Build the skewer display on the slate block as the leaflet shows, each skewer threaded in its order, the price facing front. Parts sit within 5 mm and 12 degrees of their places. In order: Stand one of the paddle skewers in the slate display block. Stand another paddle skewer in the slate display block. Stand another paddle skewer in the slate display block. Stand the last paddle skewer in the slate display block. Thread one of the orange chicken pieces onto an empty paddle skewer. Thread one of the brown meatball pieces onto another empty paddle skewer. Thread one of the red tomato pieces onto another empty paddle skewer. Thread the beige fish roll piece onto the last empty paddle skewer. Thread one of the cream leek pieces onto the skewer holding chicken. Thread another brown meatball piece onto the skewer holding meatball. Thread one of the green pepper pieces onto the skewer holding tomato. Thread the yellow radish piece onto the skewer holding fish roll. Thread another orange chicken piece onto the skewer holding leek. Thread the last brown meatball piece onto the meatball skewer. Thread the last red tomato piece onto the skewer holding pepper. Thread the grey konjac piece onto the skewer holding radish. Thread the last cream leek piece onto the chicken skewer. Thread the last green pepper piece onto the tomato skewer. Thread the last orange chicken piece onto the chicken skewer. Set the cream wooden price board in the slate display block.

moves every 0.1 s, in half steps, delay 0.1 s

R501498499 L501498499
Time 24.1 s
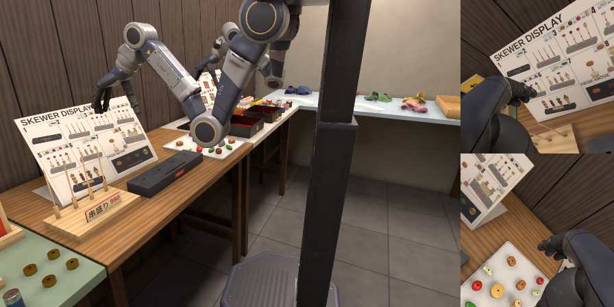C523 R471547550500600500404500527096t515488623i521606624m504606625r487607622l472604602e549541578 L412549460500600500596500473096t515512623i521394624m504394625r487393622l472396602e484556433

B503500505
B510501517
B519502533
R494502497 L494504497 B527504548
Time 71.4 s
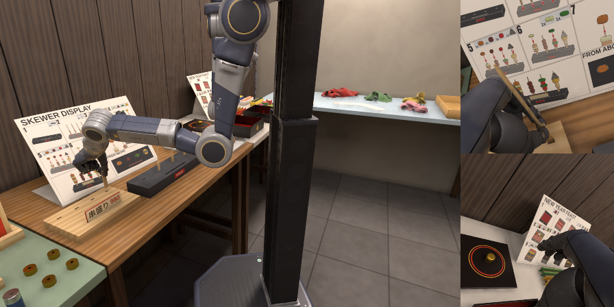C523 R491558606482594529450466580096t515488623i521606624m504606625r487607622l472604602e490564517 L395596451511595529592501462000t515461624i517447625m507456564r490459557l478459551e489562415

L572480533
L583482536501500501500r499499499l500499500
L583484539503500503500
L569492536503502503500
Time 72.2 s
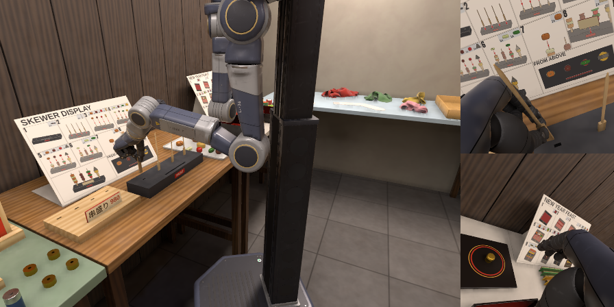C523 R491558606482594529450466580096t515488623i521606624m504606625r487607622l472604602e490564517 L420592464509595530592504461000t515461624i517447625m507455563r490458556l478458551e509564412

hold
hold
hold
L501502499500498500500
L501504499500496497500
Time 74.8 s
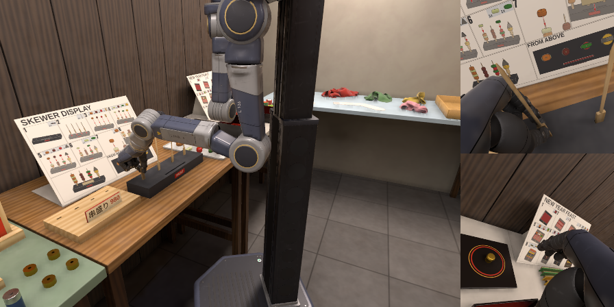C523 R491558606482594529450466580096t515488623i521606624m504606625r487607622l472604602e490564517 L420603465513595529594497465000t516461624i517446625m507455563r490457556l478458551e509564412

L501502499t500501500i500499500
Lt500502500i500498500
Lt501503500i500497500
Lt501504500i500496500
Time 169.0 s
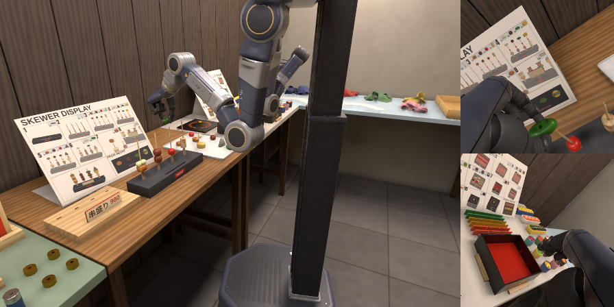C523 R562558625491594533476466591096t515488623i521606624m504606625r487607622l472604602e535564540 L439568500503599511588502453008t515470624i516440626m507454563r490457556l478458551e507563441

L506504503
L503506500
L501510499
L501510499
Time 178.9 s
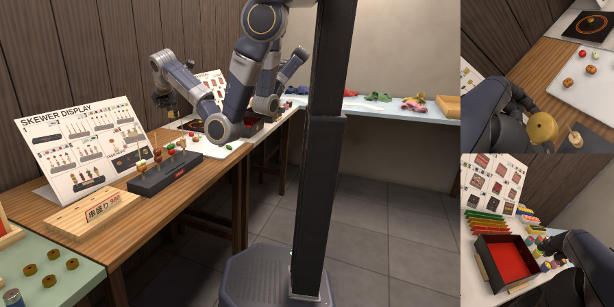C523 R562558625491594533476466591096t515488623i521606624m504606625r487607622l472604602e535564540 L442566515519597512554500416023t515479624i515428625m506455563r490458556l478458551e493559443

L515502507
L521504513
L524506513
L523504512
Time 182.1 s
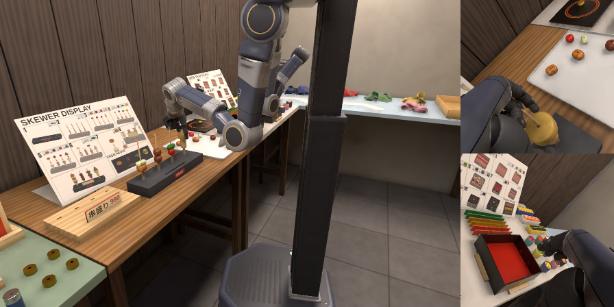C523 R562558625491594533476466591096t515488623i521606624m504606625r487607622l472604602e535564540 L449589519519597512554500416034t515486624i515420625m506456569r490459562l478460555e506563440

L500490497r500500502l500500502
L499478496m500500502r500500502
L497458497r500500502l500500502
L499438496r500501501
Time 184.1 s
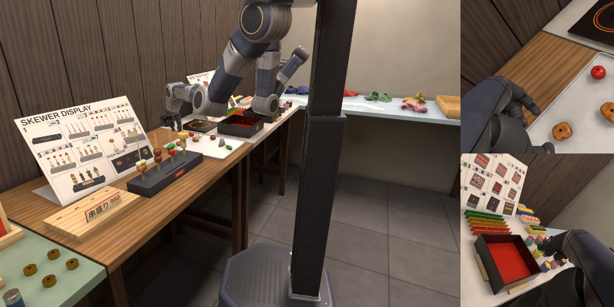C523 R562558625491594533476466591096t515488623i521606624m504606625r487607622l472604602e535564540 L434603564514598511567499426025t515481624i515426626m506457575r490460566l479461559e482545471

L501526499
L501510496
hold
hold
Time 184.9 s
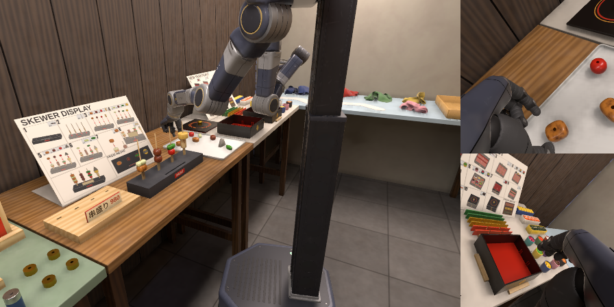C523 R562558625491594533476466591096t515488623i521606624m504606625r487607622l472604602e535564540 L434608565513599511567500426025t515481624i515426626m506457575r490460566l479461559e482544472

L513526507
L508526503
L503524500t500496500i500504500
L501520499t500488500i500512500
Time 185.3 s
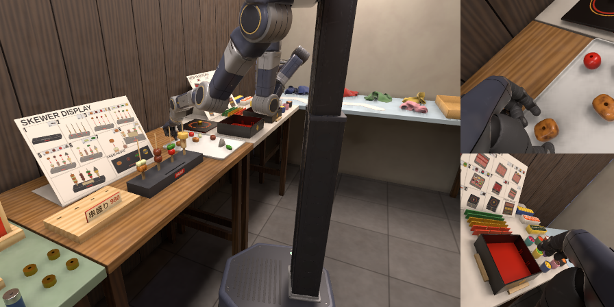C523 R562558625491594533476466591096t515488623i521606624m504606625r487607622l472604602e535564540 L435614567513599511567499426024t515480624i515427626m506457575r490460566l479461559e483543475

L503516497i500512500
L501508499t500490500i500506499
Lt500500499i500503499
Lt501496498i501507498m500500498r500500499l500500499
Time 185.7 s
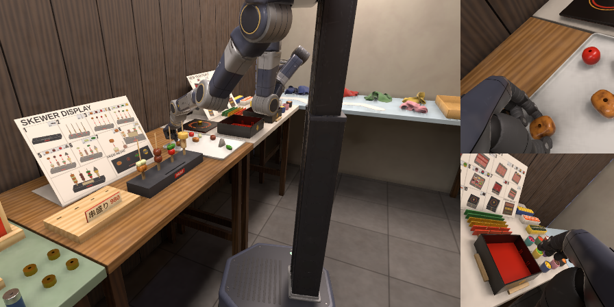C523 R562558625491594533476466591096t515488623i521606624m504606625r487607622l472604602e535564540 L436616567513599511567500426013t515473625i515434626m506457575r490460566l479461559e483542476

Lt501492497i502512497m500500497r500500497l500500497
Lt501489498i502512497m500500497l501500497
Lt501489498m500500497r500500497
Lm500500497r500500497l501499498
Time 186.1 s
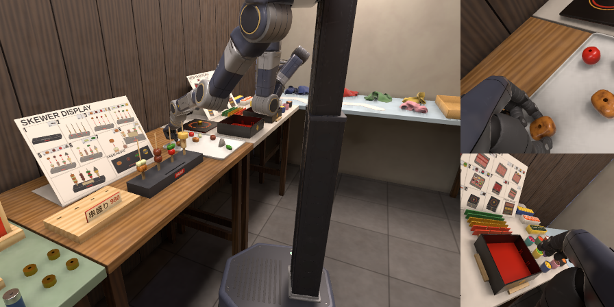C523 R562558625491594533476466591096t515488623i521606624m504606625r487607622l472604602e535564540 L436616567513599511567500426012t515473624i516436625m506456571r490460563l479461556e483542476

Lm500500497l500500498
Lt501489497m500500497r500500497l500500498
Lm500500497r500500497l500500498
hold
Lm500500497r499499498l500499498
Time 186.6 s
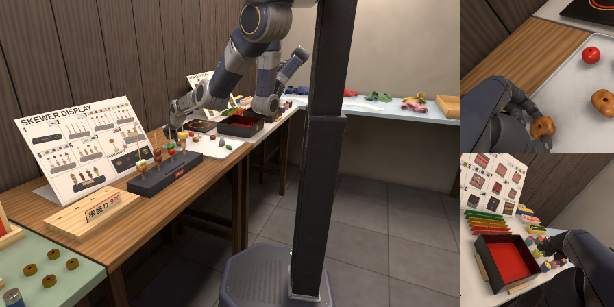C523 R562558625491594533476466591096t515488623i521606624m504606625r487607622l472604602e535564540 L436616567513599511567500426012t515473624i516436625m507456567r491460559l479460553e483542476

L503496497
L503486497
L500472497i501511497m500499498r500499499l500499499
L499454493501498501500
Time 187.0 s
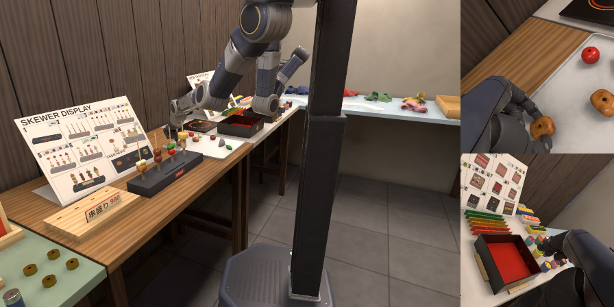C523 R562558625491594533476466591096t515488623i521606624m504606625r487607622l472604602e535564540 L436614567513599511567500426012t515473624i516436625m507456564r490459558l479459552e483543474

L499442484500496500500
L495434460501494499500r500499499e498526452
L489432435501492499500
L485442416500492500500
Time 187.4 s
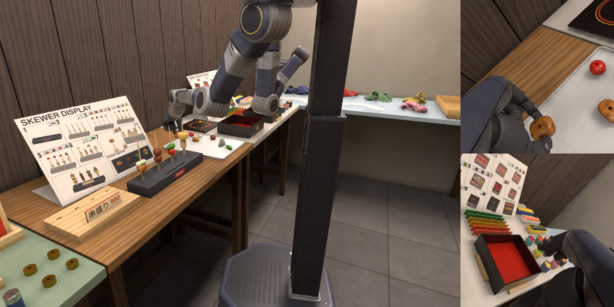C523 R562558625491594533476466591096t515488623i521606624m504606625r487607622l472604602e535564540 L434602561512598513570500429013t515473624i515436625m507455563r490458556l478459551e483550464

L483450408500492500500
L483456405499492499500
L481458404499492499500
L480460402499494499500
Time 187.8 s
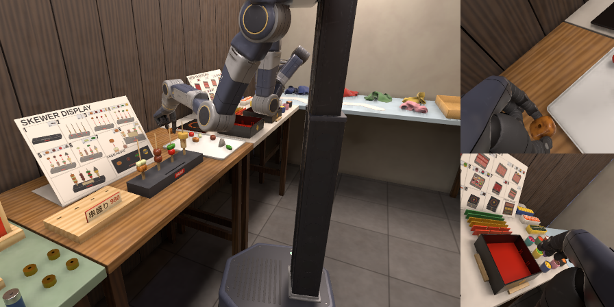C523 R562558625491594533476466591096t515488623i521606624m504606625r487607622l472604602e535564540 L430591541511598513575501433013t515473624i515436625m507455563r490458556l478459551e488556452

L481462401499494499500
L480464399499492499500
L480464399500492500500
L481464401500492500500
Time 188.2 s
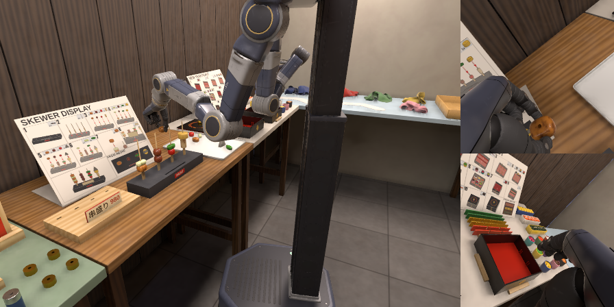C523 R562558625491594533476466591096t515488623i521606624m504606625r487607622l472604602e535564540 L426583520511598514578500438013t515473624i515436625m507455563r490458556l478459551e493559444

L481466401499492499500
L481468401499492499500
L480468399500492500500
L484470398500492500500
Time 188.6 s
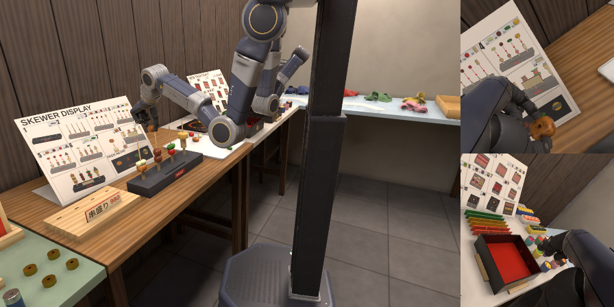C523 R562558625491594533476466591096t515488623i521606624m504606625r487607622l472604602e535564540 L421575499510598515582500443013t515473624i515436625m507455563r490458556l478459551e496560440

L487472398499492499500
L490474398499492499500
L493476398499490501500
L498480404500490500500
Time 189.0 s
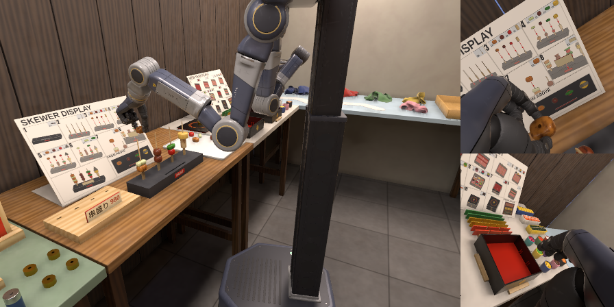C523 R562558625491594533476466591096t515488623i521606624m504606625r487607622l472604602e535564540 L418569476509598515586500449013t515473624i515436625m507455563r490458556l478459551e498561436

L499484414499492499500
L499488436
L500492460500496500500
L502496482
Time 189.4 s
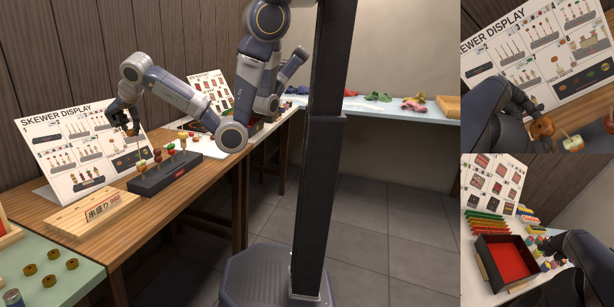C523 R562558625491594533476466591096t515488623i521606624m504606625r487607622l472604602e535564540 L418566460508598515588500453013t515473624i515436625m507455563r490458556l478459551e498561434

hold
hold
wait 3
L501500501
hold
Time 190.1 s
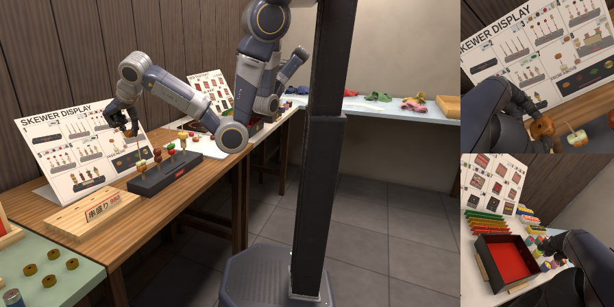C523 R562558625491594533476466591096t515488623i521606624m504606625r487607622l472604602e535564540 L418566459508598516589500454013t515473624i515436625m507455563r490458556l478459551e498561434

hold
hold
L504500501
L506500509500502500500
L507502516499502501500
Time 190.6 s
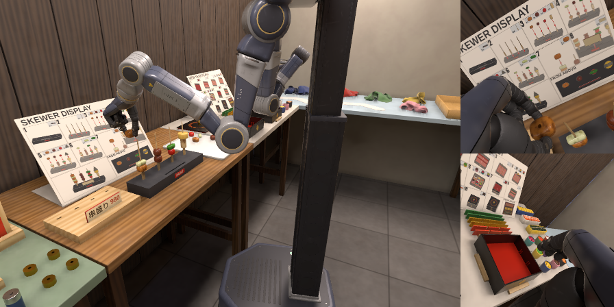C523 R562558625491594533476466591096t515488623i521606624m504606625r487607622l472604602e535564540 L418566460508598515589500454013t515473624i515436625m507455563r490458556l478459551e498561435

L508502520499502501500
L510504521499504501500
L508504520499504501500
L505502517499502501500
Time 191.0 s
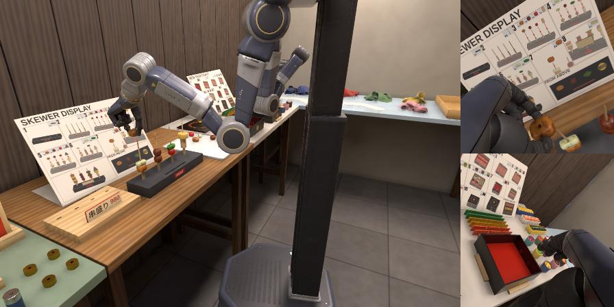C523 R562558625491594533476466591096t515488623i521606624m504606625r487607622l472604602e535564540 L419568465508599514588500452013t515473624i515436625m507455563r490458556l478459551e499561435

L504502510
L504504504
L503506500
L501510499
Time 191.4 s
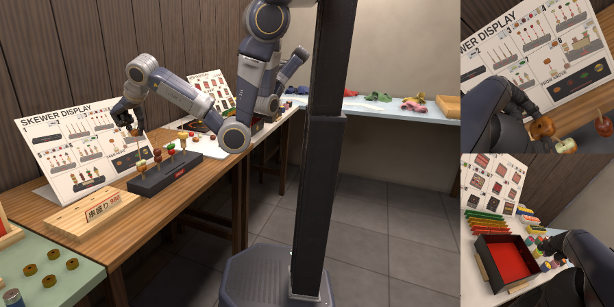C523 R562558625491594533476466591096t515488623i521606624m504606625r487607622l472604602e535564540 L420568466507599514587500452013t515473624i515436625m507455563r490458556l478459551e500562436

L501512499
L501512499
L501512499
L501514499
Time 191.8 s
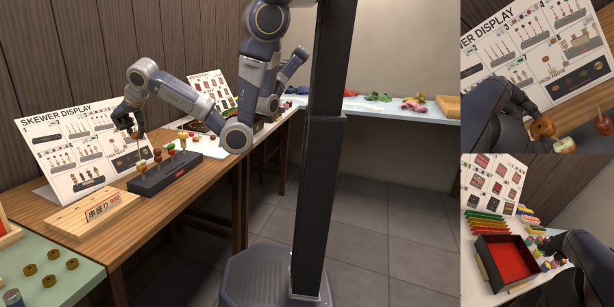C523 R562558625491594533476466591096t515488623i521606624m504606625r487607622l472604602e535564540 L420571466507599514587500451013t515473624i515436625m507455563r490458556l478459551e502562436

L501516499
L503520497
L506524497
L506532497
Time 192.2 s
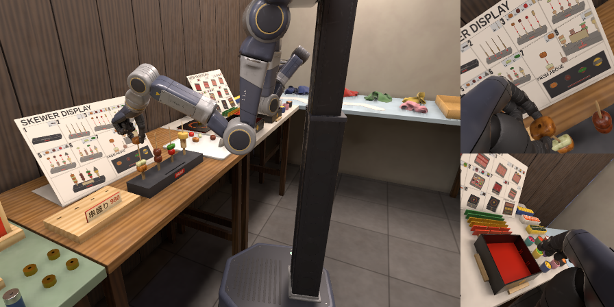C523 R562558625491594533476466591096t515488623i521606624m504606625r487607622l472604602e535564540 L420576466507599514587500451013t515473624i515436625m507455563r490458556l478459551e505563436

L506544497
L506548497
L507546496
L504538496
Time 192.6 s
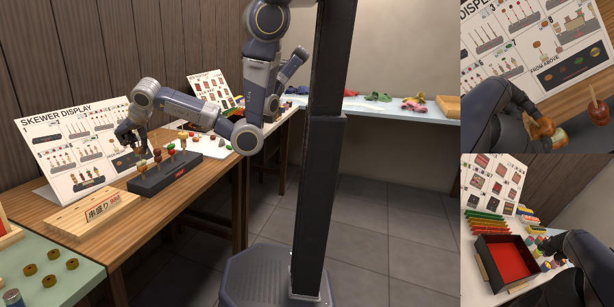C523 R562558625491594533476466591096t515488623i521606624m504606625r487607622l472604602e535564540 L421586466507599514587500451013t515473624i515436625m507455563r490458556l478459551e510563436

L503526497t500492498i501508498r500499500
L504514499t500497499i500503499
Lt500501500i500499500r500501500
L501500499t500502500i500498500r500501500
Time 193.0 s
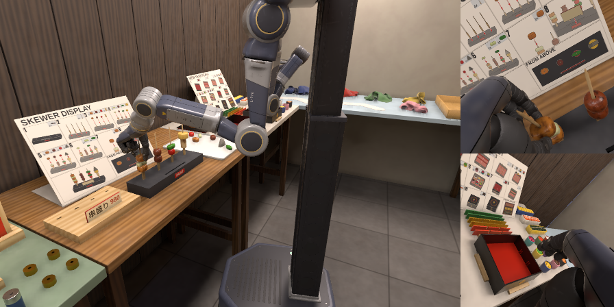C523 R562558625491594533476466591096t515488623i521606624m504606625r487607622l472604602e535564540 L421590465507599514587500452014t515474624i515435625m507455563r490458556l478459551e512564436

Lt500503500i500497500
Lt500504500i500496500
Lt500505500i500494500m500501505r500500503l500500503
Lt500503500m500502507r500501504l500501503
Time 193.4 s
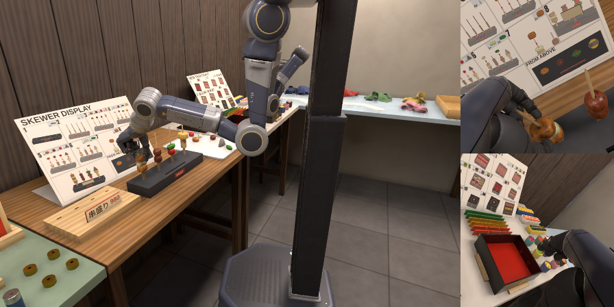C523 R562558625491594533476466591096t515488623i521606624m504606625r487607622l472604602e535564540 L421590465507599514587500452021t515478624i515430626m507456564r490458557l478459552e512564436

Lm500502507r500501507l501502506
L501494499m500500506
L501484499r500500504l500500503
L501470496m500499503l500500502
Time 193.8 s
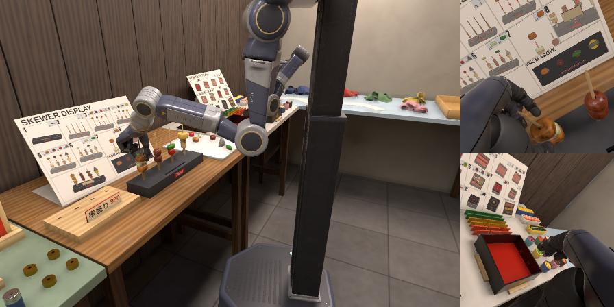C523 R562558625491594533476466591096t515488623i521606624m504606625r487607622l472604602e535564540 L421589465507599514587500452023t515480624i515427625m507457573r490459564l479461558e511564436

L500450494r500500502l500500502
L499430496
L500416497
L504414504500502500500t501502501i500497500
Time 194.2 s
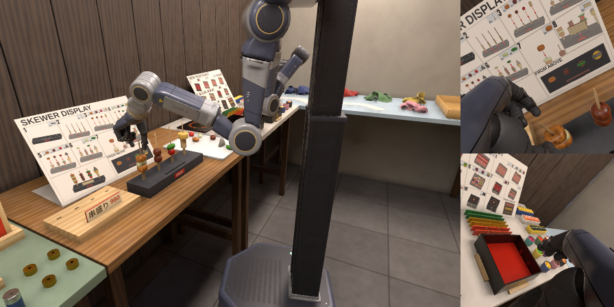C523 R562558625491594533476466591096t515488623i521606624m504606625r487607622l472604602e535564540 L421577465507599514588501452023t515480624i515427626m507456574r490460566l479461559e507563436

L515426524501504499500
L528448548503504497500t500502500i500498500
L539474571503506497500
L547494585503506497500
